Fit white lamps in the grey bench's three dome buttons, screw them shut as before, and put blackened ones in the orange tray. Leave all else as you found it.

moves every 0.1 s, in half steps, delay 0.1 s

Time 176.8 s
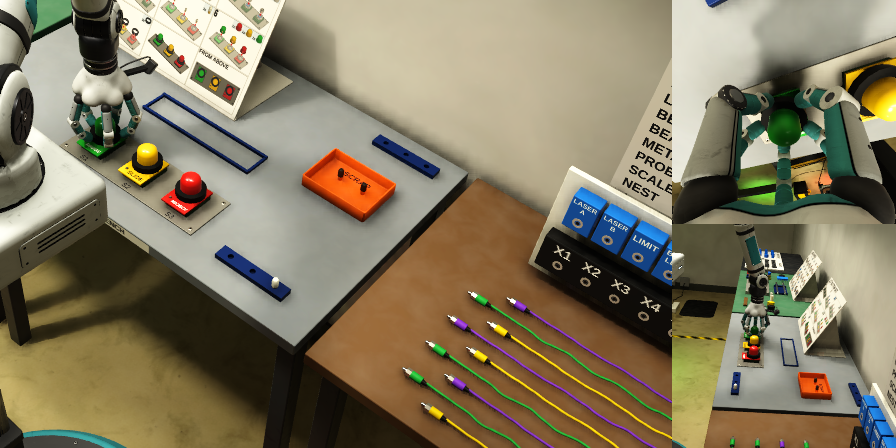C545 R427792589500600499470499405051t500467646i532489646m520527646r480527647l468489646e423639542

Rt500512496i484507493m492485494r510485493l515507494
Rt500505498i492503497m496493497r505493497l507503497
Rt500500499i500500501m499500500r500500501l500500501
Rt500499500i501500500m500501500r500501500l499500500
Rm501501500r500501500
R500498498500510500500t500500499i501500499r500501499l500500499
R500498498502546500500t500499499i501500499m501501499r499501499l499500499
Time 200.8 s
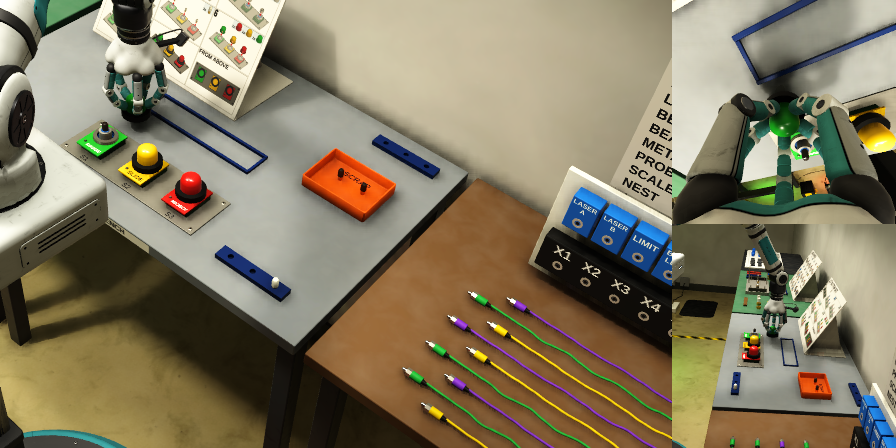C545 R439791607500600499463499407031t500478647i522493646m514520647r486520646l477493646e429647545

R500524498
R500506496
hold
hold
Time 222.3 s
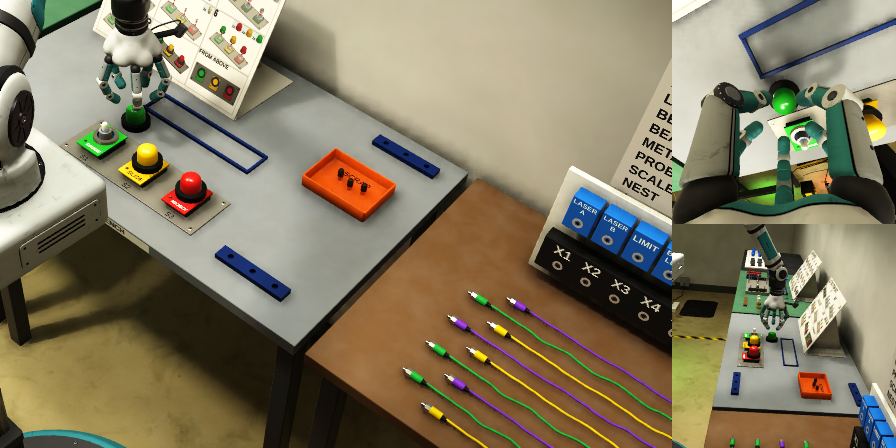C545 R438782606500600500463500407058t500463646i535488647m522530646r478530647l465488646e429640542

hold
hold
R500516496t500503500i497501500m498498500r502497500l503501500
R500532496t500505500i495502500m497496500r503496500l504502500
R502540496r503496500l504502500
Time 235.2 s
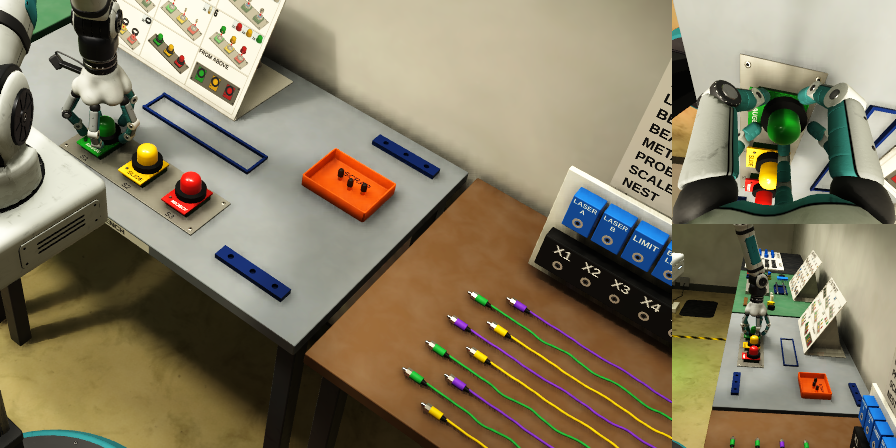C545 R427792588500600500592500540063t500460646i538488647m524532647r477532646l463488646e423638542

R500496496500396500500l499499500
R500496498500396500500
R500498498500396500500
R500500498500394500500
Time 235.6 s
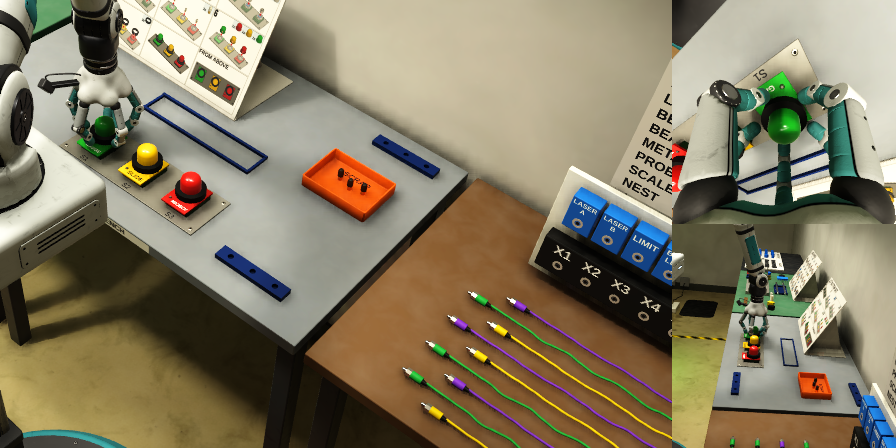C545 R427792588500600500546500589063t500460646i538488647m524532647r477532646l462488646e423638541

R500498498500394500500
R500498498500396500500
R500498496500396500500
R500498496500394500500
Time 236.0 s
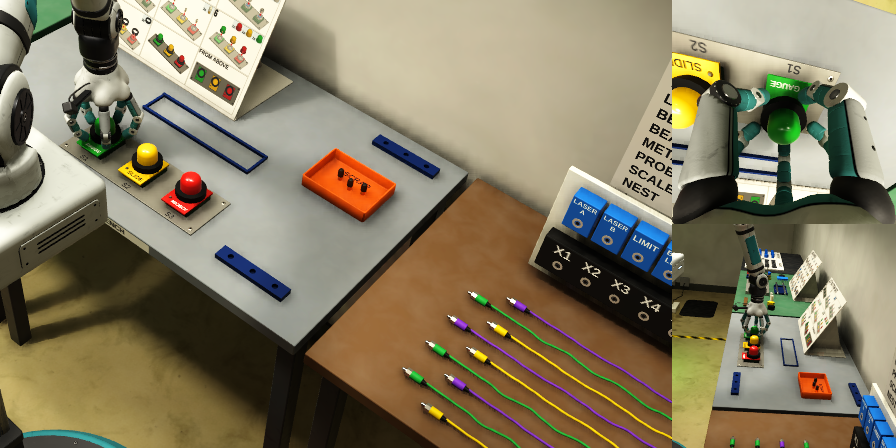C545 R427792588500600500469500595063t500460646i538488647m524532647r477532646l462487646e423638542

R500496498502394500500
R500496498502396500500
R502498496500396500500
R502498498500394500500
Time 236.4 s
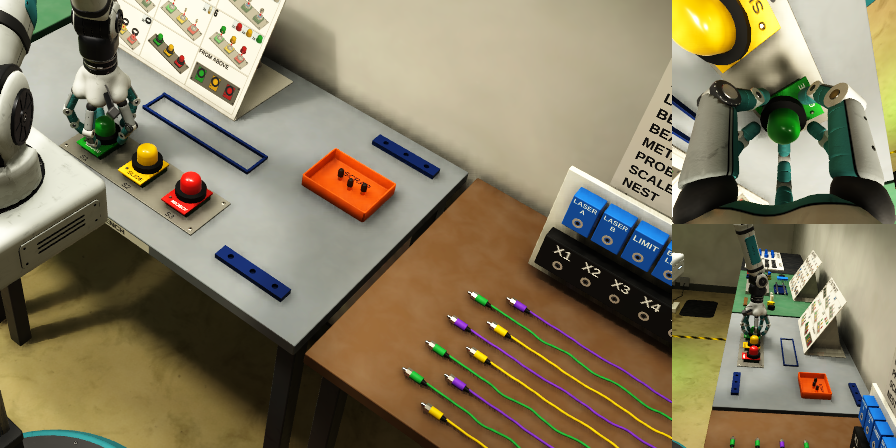C545 R427792588500600500410500544063t500460646i538488647m524532647r477532646l462487646e423638541

R500498498500394500500
R500498498500396500500
R500498496500416500500
R500498496500456500500
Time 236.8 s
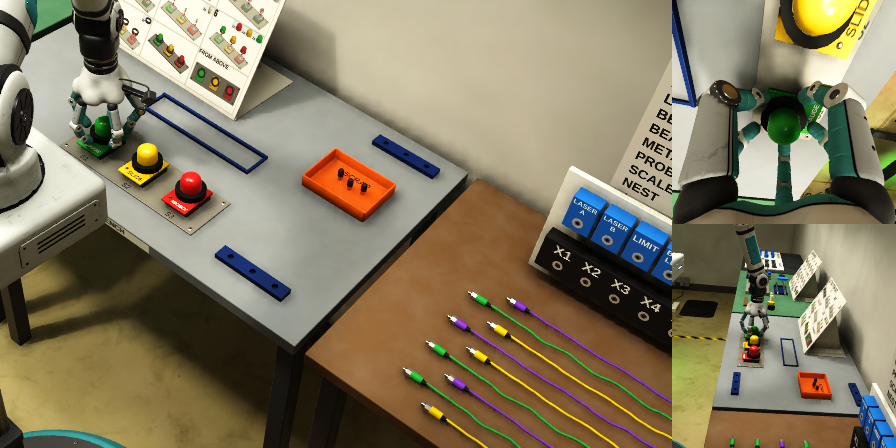C545 R427792588500600499407499463063t500460646i538488647m524532647r477532646l462487646e424638542

hold
R500498498
hold
Rt500502500i497501500m498497500r501498500l502501500
Rt500504500i495502500m497496500r502497500l504502500
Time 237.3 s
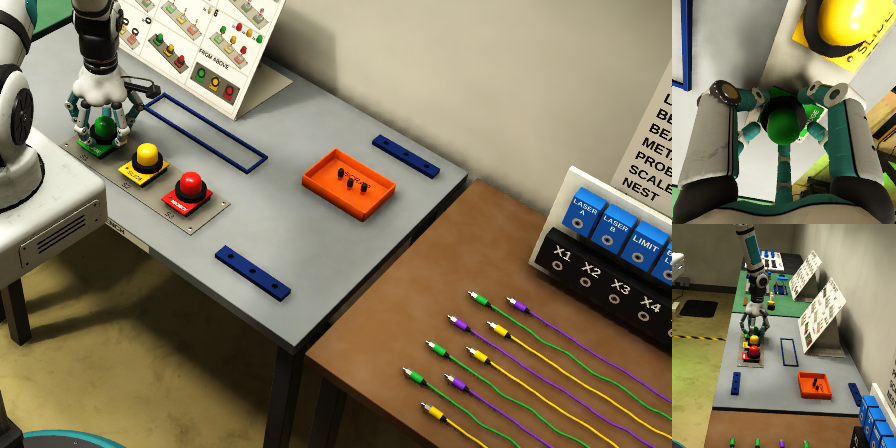C545 R427792588500600499409499458062t500461646i537488647m523532647r477532646l462487646e424638542

Ri495502500m497496500r502497500
Rt500504501i495502500m497496500r502497501l504501501
R500498498500522500500t500504501i495502500m497496500r502497501l504501501
R500498498500562500500t500499500i499500500m496496500r503496500l505501500
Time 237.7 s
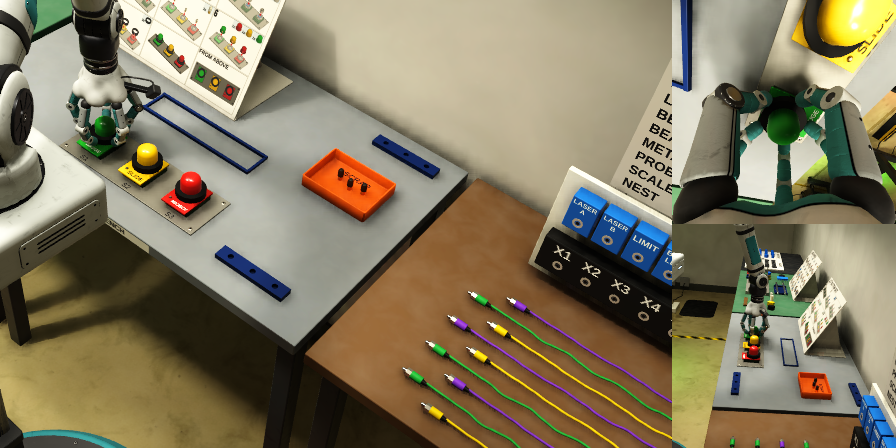C545 R427792588500600499407499464054t500465647i533490647m520528647r479529647l466489647e424638542

R500498498502592500500t500503499i496501499m498497499r502497499l503501499
R500498498500604500500t500506498i491503497m495494497r504494497l507502497
R500500498500606500500
R500500498500606500500i492503497
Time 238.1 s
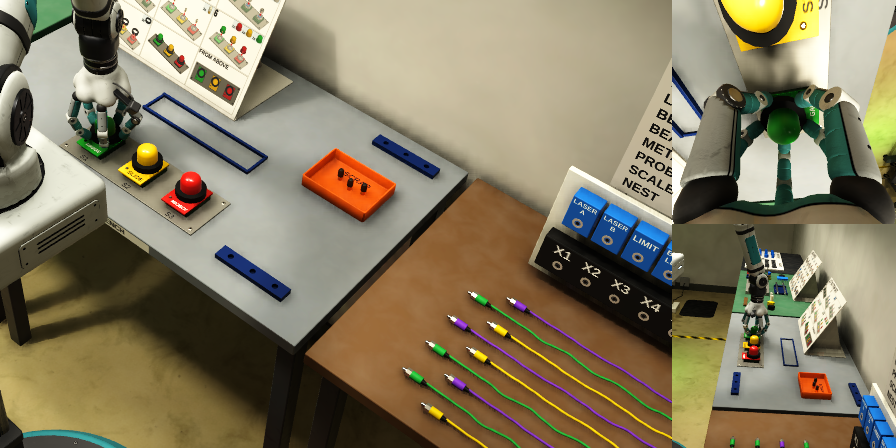C545 R427792588500600500407500537052t500465647i533490647m520527647r480528647l467489647e424638542

R500498496500606500500
R502498498500606500500
R500498498500604500500r503494498
R500498496500604500500
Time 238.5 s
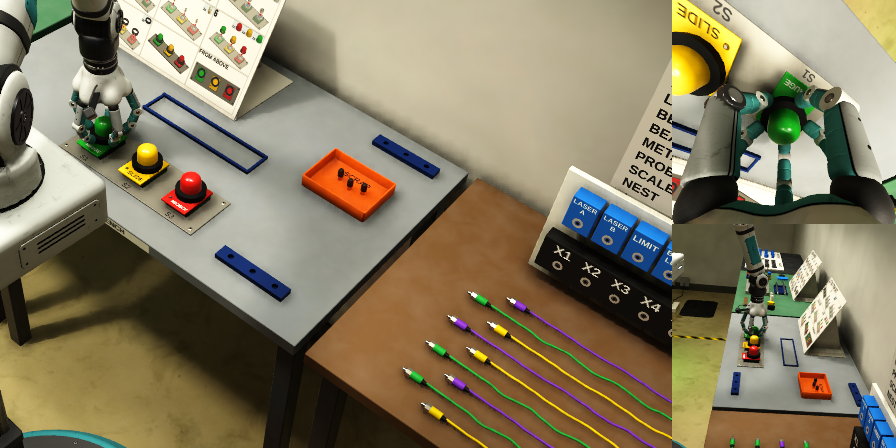C545 R427792588500600500452500588052t500465647i532490647m520527647r480529647l467489647e423638542

R500498496500606500500
R500498496500606500500
R500498496500606500500
R500498496500604500500
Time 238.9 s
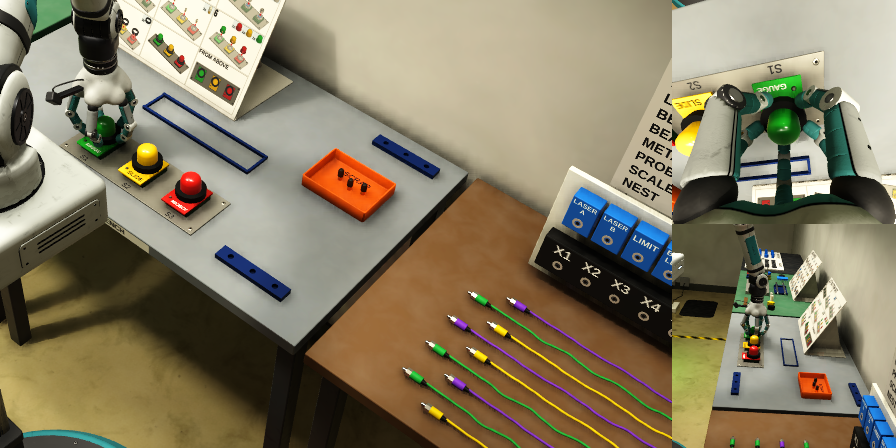C545 R427792589500600500538500592052t500465647i532490647m520527647r480529647l467489647e423638542

R500498496500604500500
R500498496500606500500
R500498496500606500500
R500498496500606500500
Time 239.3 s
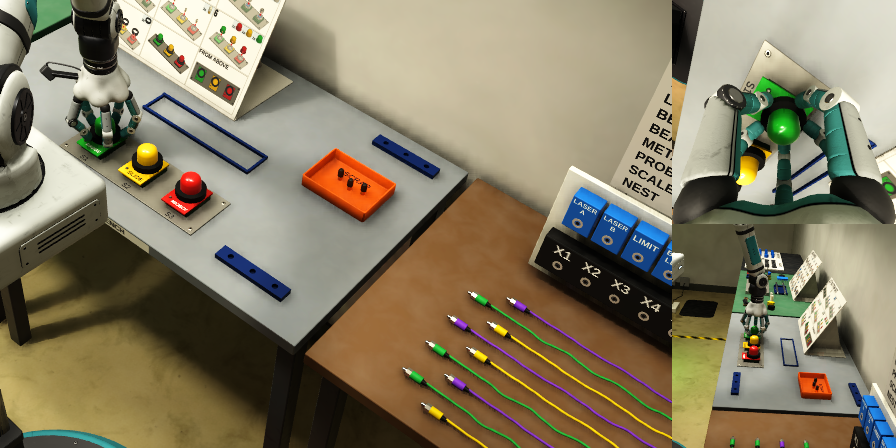C545 R427792589500600500593500538052t500466647i532490647m520527647r480529647l467490647e423638542

R500498496500606500500
R500498496500606500500
R500498496500604500500i492501497m497493497
R500498496500604500500
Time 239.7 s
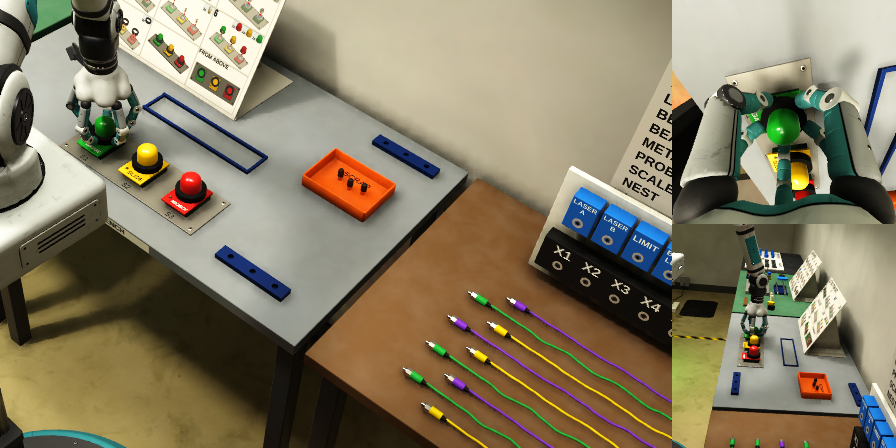C545 R427792589500600500595500470052t500466647i532490647m520527647r480529647l467490647e423638542

R500498496500606500500
R500498496500606500500
R500498498500606500500m495495498l506502498
R498498498500592500500
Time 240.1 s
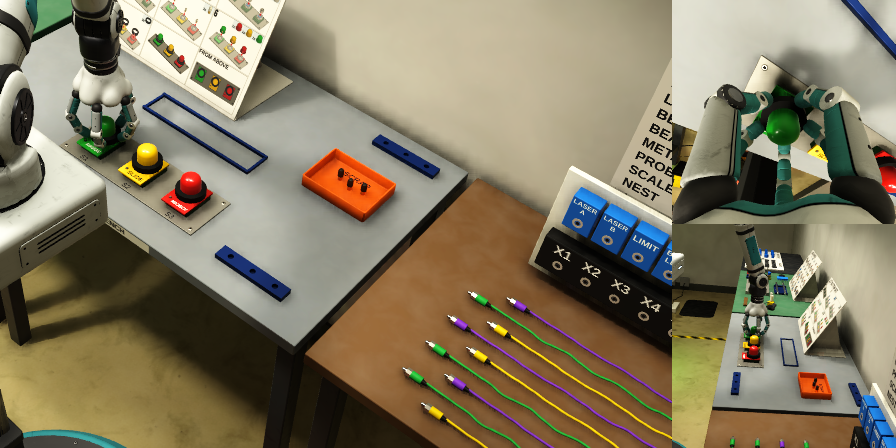C545 R427792588500600500545500411052t500465647i532489647m521526647r480528647l467490647e424639542

R498498498500552500500
hold
R500498498500502500500
hold
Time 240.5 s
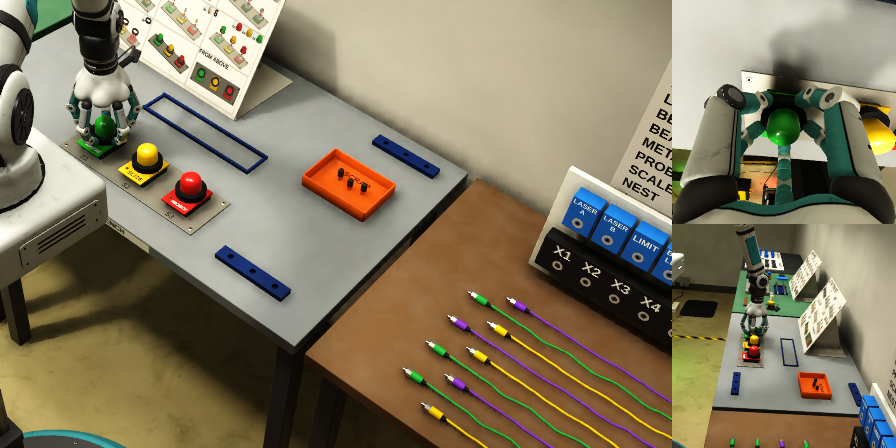C545 R427792588500600499514500401052t500465647i532489647m520527647r480528647l467490647e423639542

hold
Rt500503499i495502499m497496499r502496499l504501499
Rt500501500i499500500m499499500r500499500l501500500
R498498498500498500500t500499500i500499500m501500500r500501500l499500500
R500498498500490500500i500499500m500501500r500501500
R500498498502456500500t500499500i500499500m500501500r499501500l499500500
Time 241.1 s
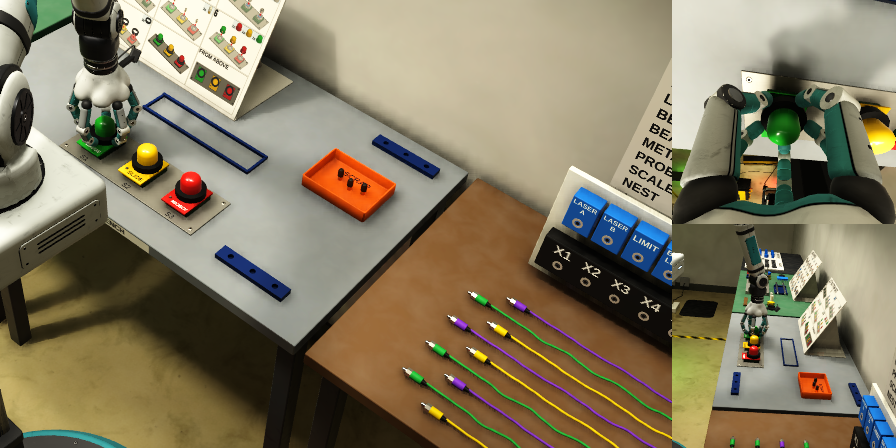C545 R427792588500600499514499401054t500465647i534489647m521528647r480529647l466489647e423639542

R500498498502416500500t500499500i501499500m500501500l499500500
R500498496500398500500t500496500i503498500m503503500r498503500l496499500
R500498496500396500500t500496500i504499499m504503499l496499500
R500498498500394500500
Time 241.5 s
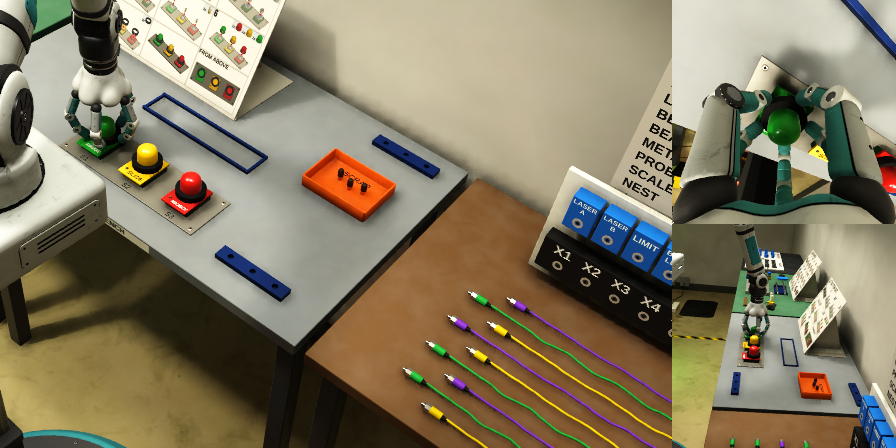C545 R427792588500600500569500428060t500461647i536488647m522530647r478531647l464489647e423639542

R500498498500394500500m501502500
R500498496500396500500r499500500
R502498496500396500500m499500500
R502496498500394500500
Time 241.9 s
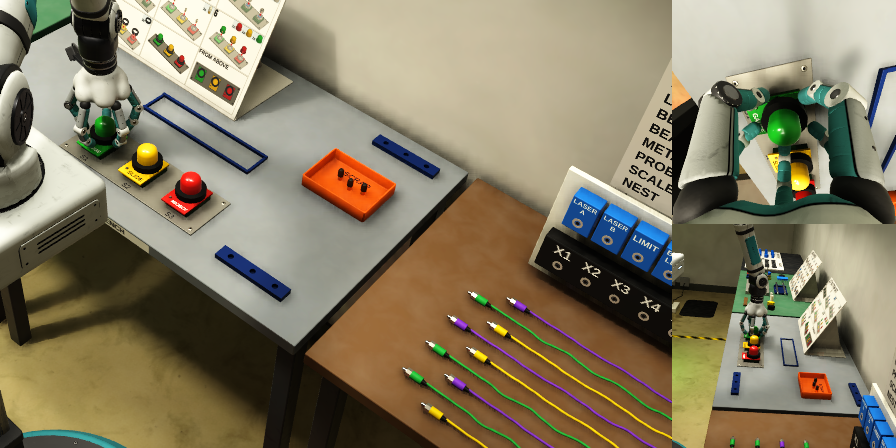C545 R427792588500600500600500498064t500460647i538488646m524533647r477533647l462488647e423639542

R500498498500394500500
R500498498500396500500
R500498496500396500500
R500498498500394500500
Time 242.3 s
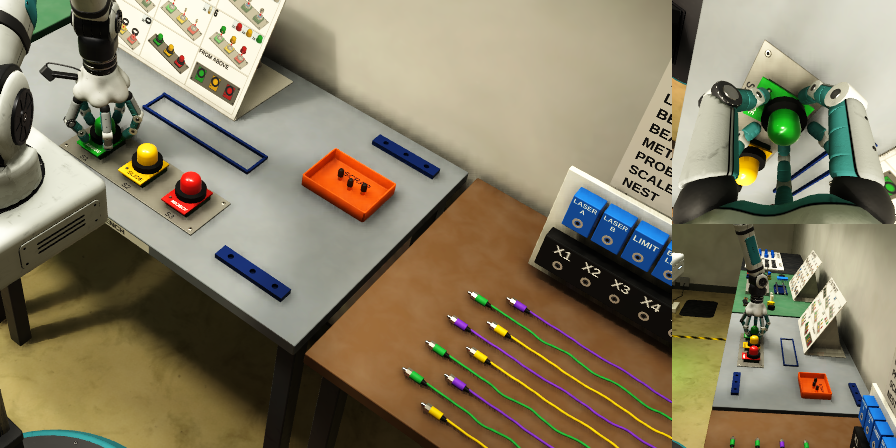C545 R427792588500600500578500563064t500460647i538488646m524532647r477532647l462488647e423639542

R500498498500394500500
R500498498500396500500
R500498496500396500500
R500498496500394500500
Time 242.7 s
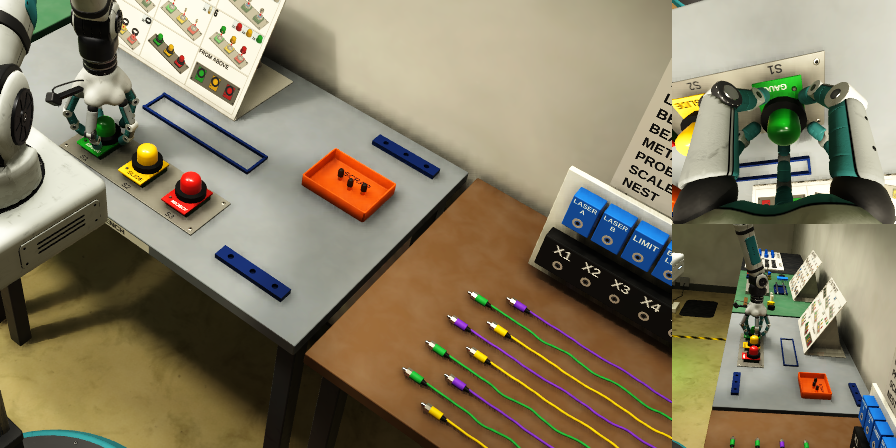C545 R427792588500600500500500600064t500460647i538488646m524532647r477532647l462488647e423639542

R500498498500394500500
R500498498500396500500
R500498498500396500500
R502496498500394500500
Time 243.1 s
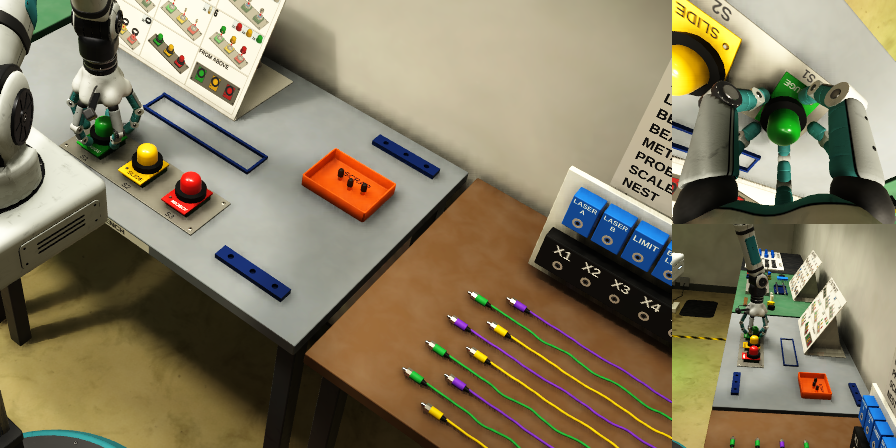C545 R427792588500600500429500570064t500460647i538488646m524532647r477532647l462488647e423639542

R502496496500394500500
R500498496500396500500
R500498498500396500500
R500498498500398500500
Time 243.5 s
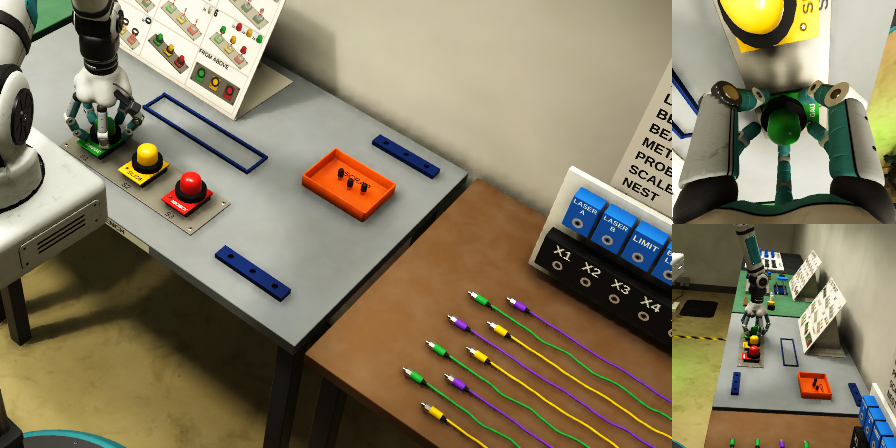C545 R427792588500600500400500498064t500460647i538488646m524532647r477532647l462488647e424639542

R500498498500430500500
R500498498502472500500
hold
hold
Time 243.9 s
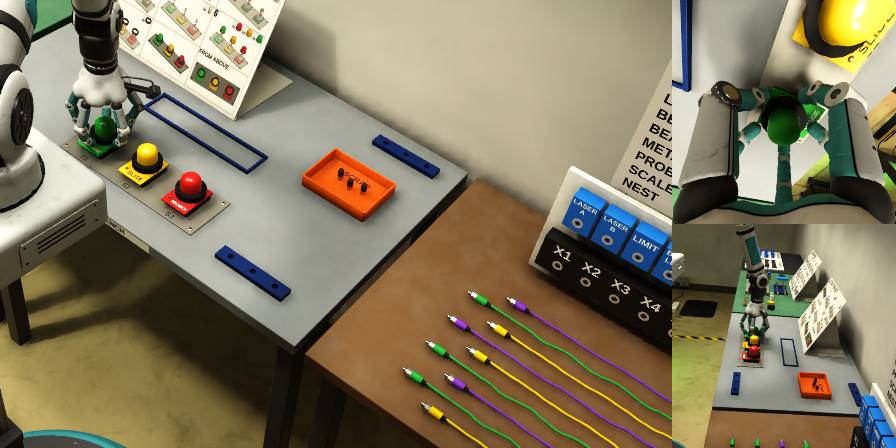C545 R427792588500600500409500458064t500460647i538488646m524532647r477532647l462488647e423639542

R500498496t500502499i499500500m499499500r501498499l502500499
Rt500506499i496501500m497496500r503495499l505501499
Rt500506500l505501500
R500498498500508500500i496501500m497496500r503496500l504501500
R500498498500546500500t500499500i496502500m497496500r503497500l504501500
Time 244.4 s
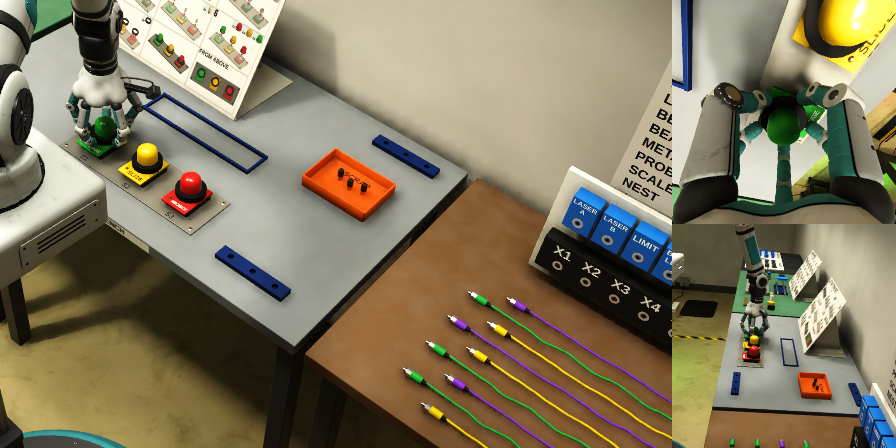C545 R427792588500600500409500459055t500465647i535489646m521529647r479528646l465489647e423638542

R500498496500584500500t500499500i496502500m499498500r500501500l499500500
R500498496500602500500t500504499i498501499m498498499r501498499l503501499
R500498498500606500500t500507498i494502498m496495497r504494498l507502498
R500498498500606500500r504494498
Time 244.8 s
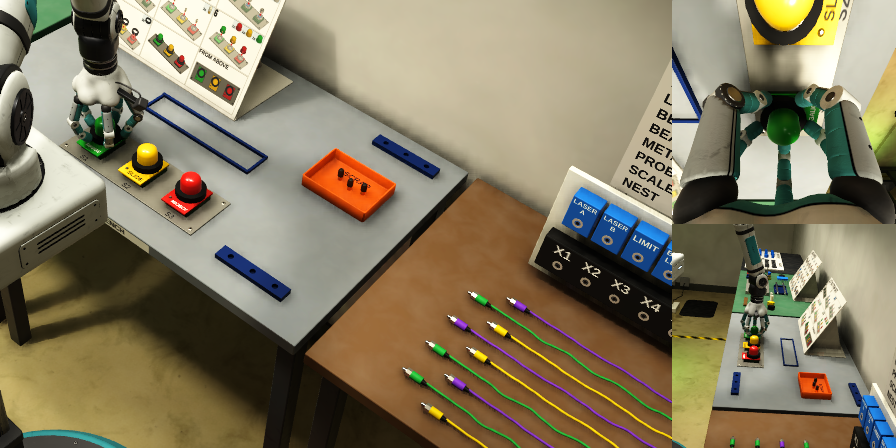C545 R427792588500600500402500520053t500465647i533489647m521528647r480529646l465489647e423639542

R500498498500604500500m496495498
R500498498500604500500i495503498
R500498498500606500500
R500498496500606500500
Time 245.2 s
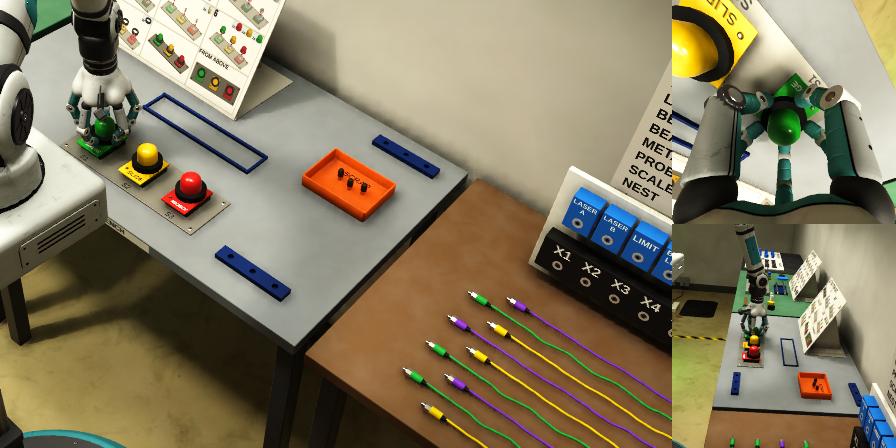C545 R427792588500600500445500583052t500466646i533489646m520527646r480528646l466490647e423639542

R500498496502606500500
R500498498502606500500
R500498498500604502500
R500498498500604502500
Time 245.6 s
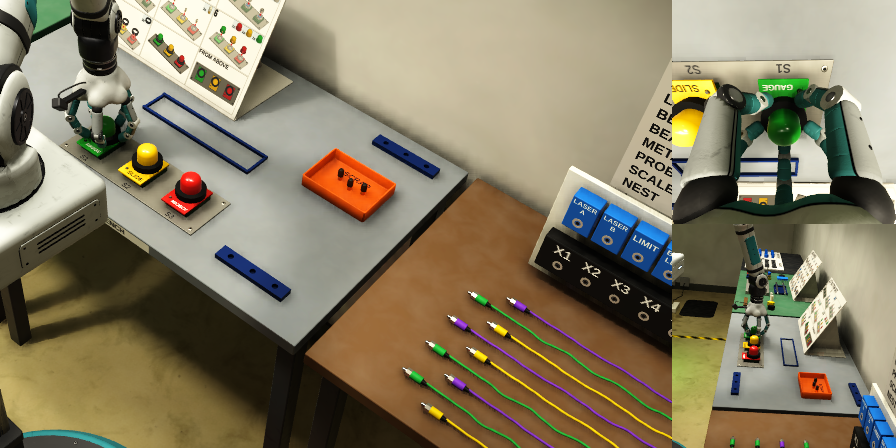C545 R427792588500600500521500598052t500466646i533489646m520528646r480528646l466490647e423639542

R500498496500606500500
R500498496500606500500
R500498496500606500500
R500498496500606500500
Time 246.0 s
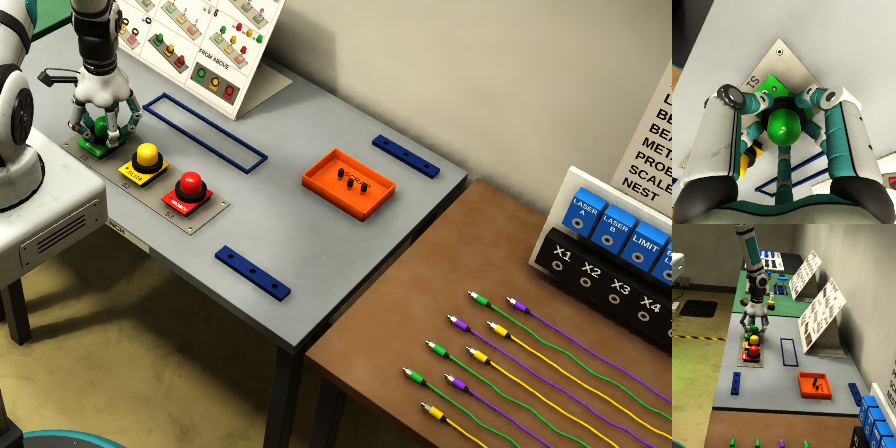C545 R427792588500600500584500554052t500466646i533489646m520528646r480528646l466490647e423639542

R500498498500604500500
R500498498502604500500
R500498496502606500500
R500498496500606500500
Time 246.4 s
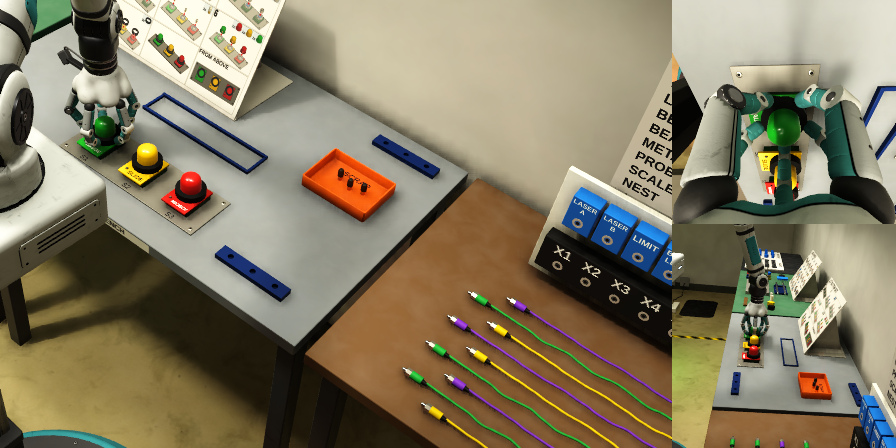C545 R427792588500600500597500478052t500466646i533489646m520528647r480528646l467490647e423639542

R500498496500606500500
R500498496500604500500
R500498496500604500500
R500498496500602500500
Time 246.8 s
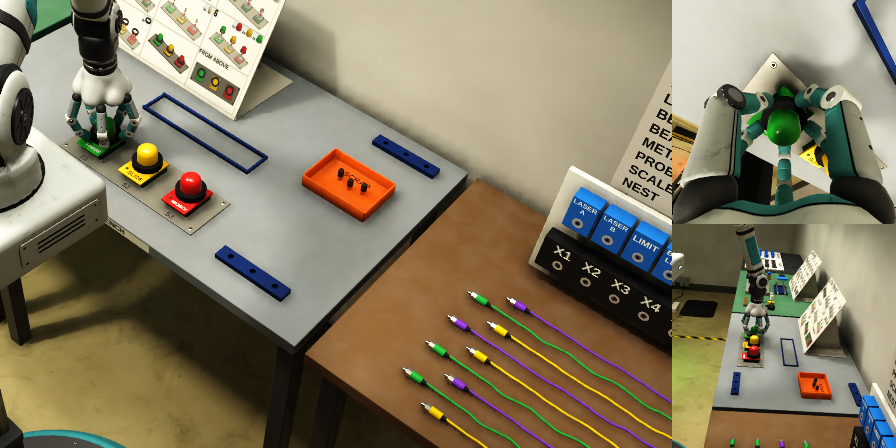C545 R427792588500600500553500415052t500466646i533489646m521528647r481528646l467490647e423639542

R500498496500570500500
R500498496500528500500
hold
hold
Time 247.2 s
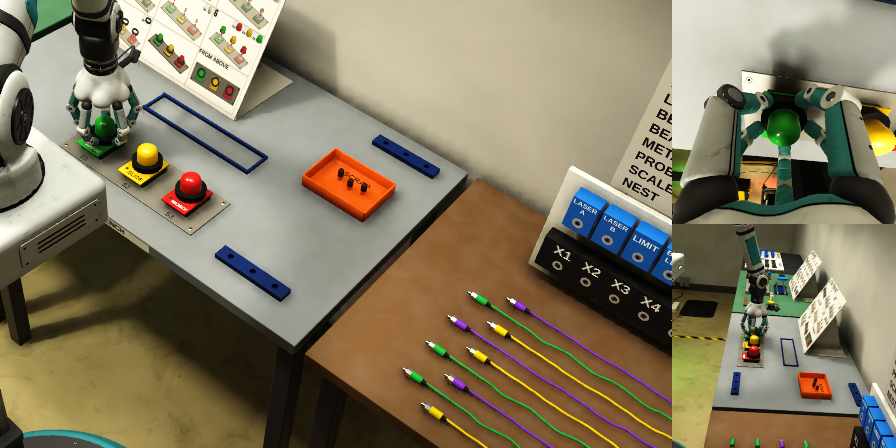C545 R427792588500600500514500401052t500466646i533489646m521528647r481528646l467490647e423639542

Rt500503499i497502499m498496499r502497499l503502499
Rt500501500i499500500m500499500r500499500l501500500
Rt500499500i501500500m500501500r500501500l499500500
R500498498500492500500m500501500r499501500
R500498498500456500500t500499500i501500500m500501500r499501500l499500500
R500498498502416500500i501500500m501501500r499501500l499500500
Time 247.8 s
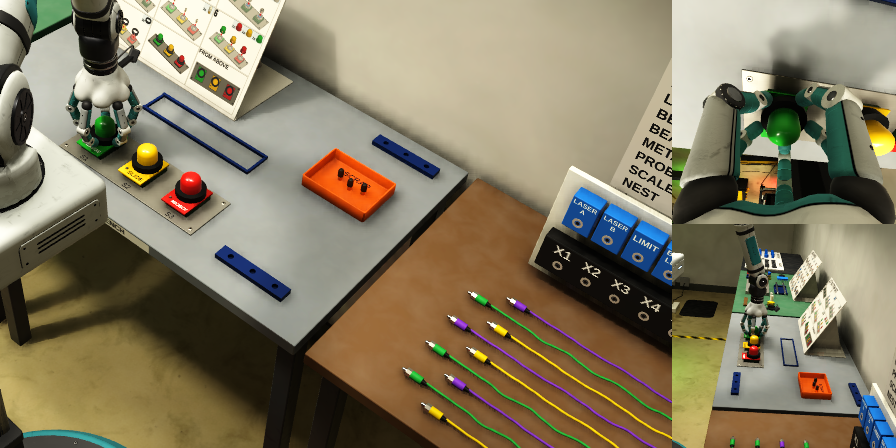C545 R427792588500600499527499404055t500464647i535488647m521529647r480529647l465489647e423639542

R500498498502400500500t500496500i503499500m503503500r498503500l497499500
R500498498500396500500
R500498498500396500500
R500498498500396500500r499501500l499499500
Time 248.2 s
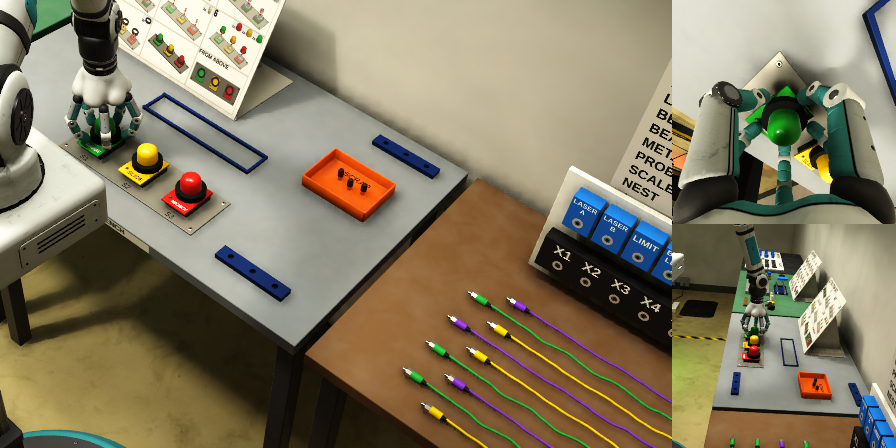C545 R427792588500600500587500450062t500460647i537488647m524532647r478532647l463488647e423639542

R502498498500398500500
R502498498500398500500r499500500
R500498496500396500500
R500496496500396500500
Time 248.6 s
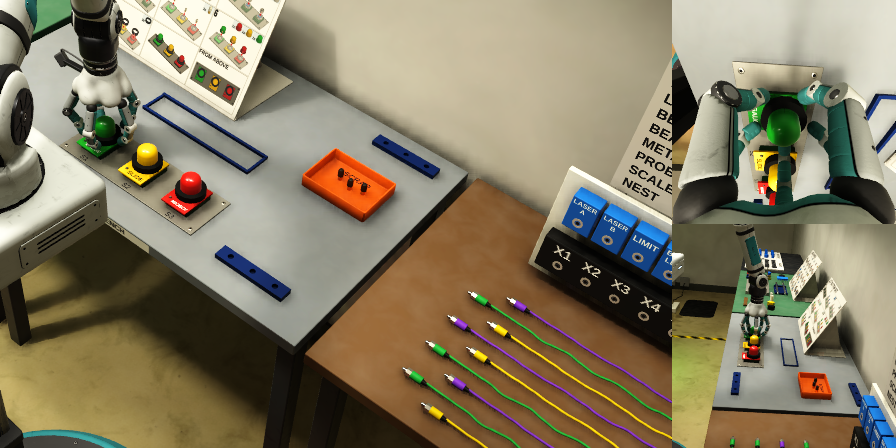C545 R427793588500600500597500526063t500460647i537487647m524532647r477532647l462488647e423639542

R500496498500396500500
R500498498500396500500
R500498498500398500500
R500498498500398500500
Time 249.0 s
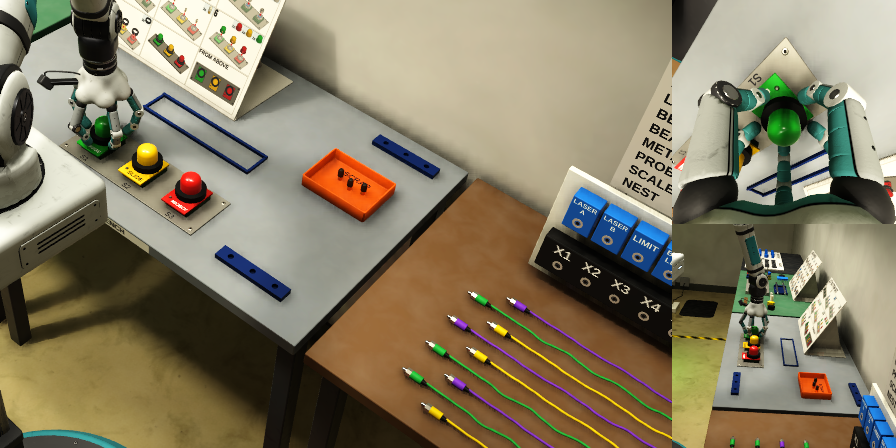C545 R427792588500600500551500586063t500460647i537487647m524532647r477532647l462488647e423639542

R500498496500396500500
R500498496500396500500
R502498498500396500500
R502498498500396500500
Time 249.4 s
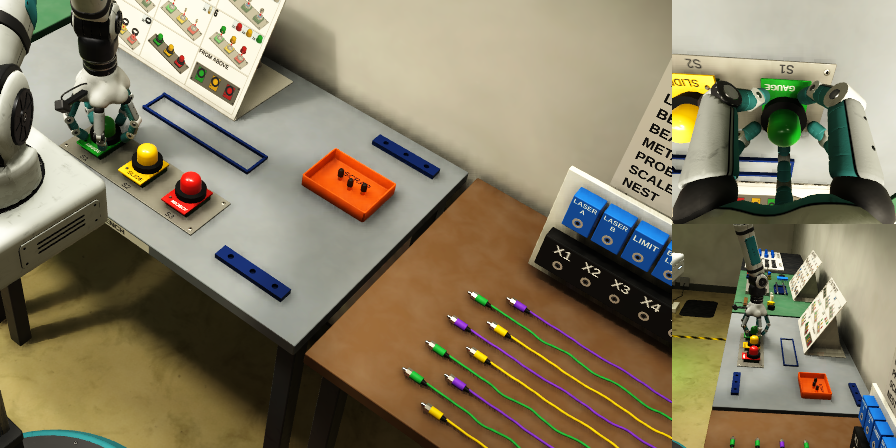C545 R427792588500600500485500599063t500460647i537487647m524532647r477532647l462488647e423639542

R500498498500398500500
R500498498500398500500
R500498498500396500500
R500498496500404500500
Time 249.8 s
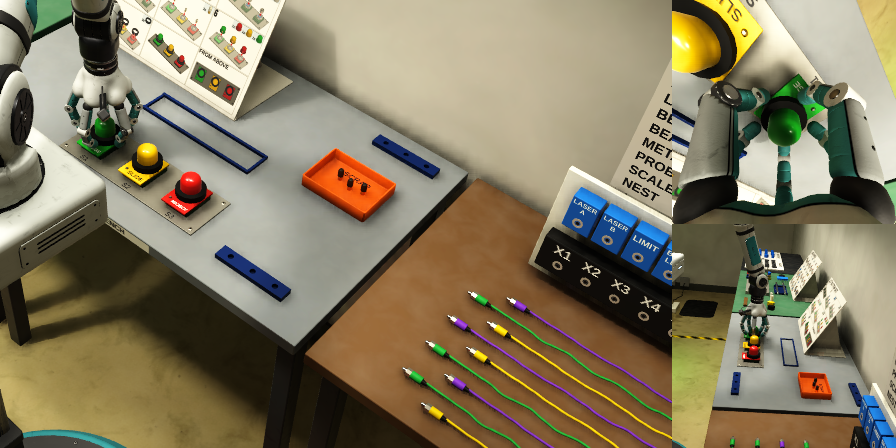C545 R427792589500600500414500551063t500460647i537487647m524532647r477532647l462488647e424639542

R500498496500440500500
R500498498500478500500
hold
hold
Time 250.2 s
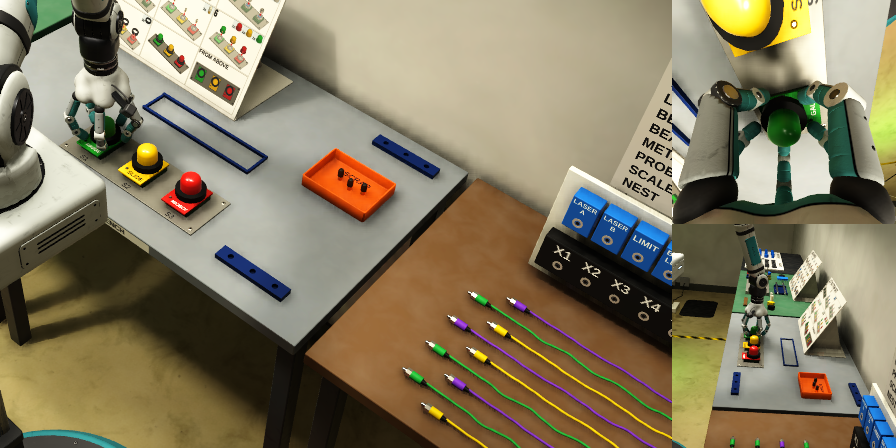C545 R427793588500600500404500527063t500460647i537487647m524532647r477532647l462488647e424639542

Rt500502500i498501500m498498500r501498500l502501500
Rt500505500i495502500m496496500r503496500l505502500
R500496496500502500500t500505500m496496500r503496500l505502500
R500496496500510500500t500505500i495502500m496495500r503496500l505502500
R500498498500544500500t500505500i495502500m498498500r503496500l501500500
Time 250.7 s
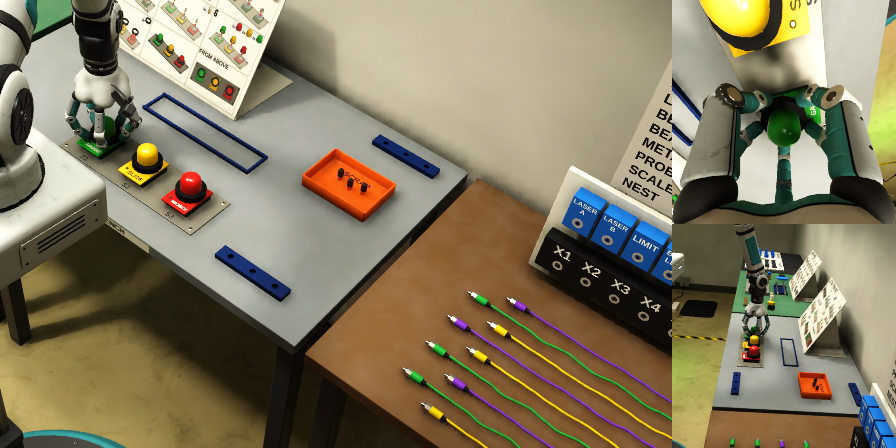C545 R427792588500600500404500528055t500464647i534489647m521529647r479529647l466489647e424639542

R500498498500582500500t500502499i497501499m498497498r502498499l504501498
R500498498502600500500t500505498i493502497m495493497r504494497l509502497
R500498498502604500500t500508496i489504495m492489495r507490495l514503495
R500498496500604500500t500509496i488505495m491489495r507489495
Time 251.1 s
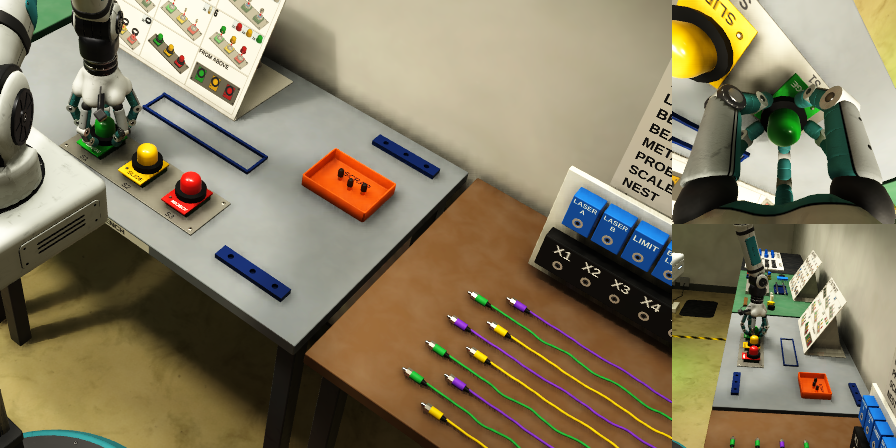C545 R427792588500600500437500578052t500466647i532489647m520528647r480528646l467490647e423639542

R500498496500602500500
R500496496500602500500m492489495
R500496496500604500500m493489495l514503495
R500498496500604500500
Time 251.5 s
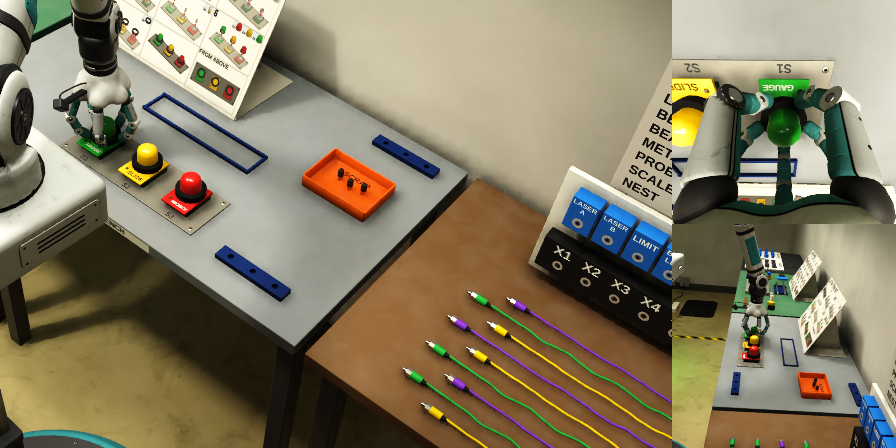C545 R427793588500600500519500598051t500466646i532489646m520528647r480527646l467490647e423639542

R500498496500604500500
R500496496500604500500
R500496496500604500500
R500496496500604500500
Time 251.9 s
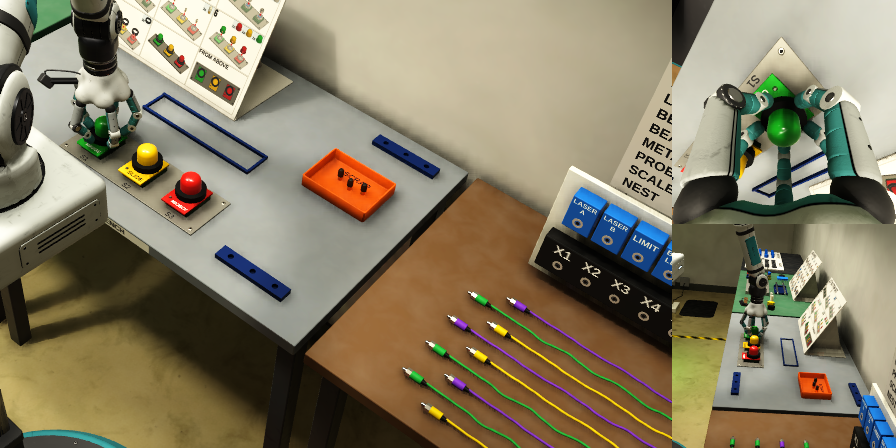C545 R427793588500600500583500556051t500466646i532489646m520528647r480527646l467490647e423639542

R500496496502604500500
R500498496502604500500
R500496498500602500500
R500496498500602500500
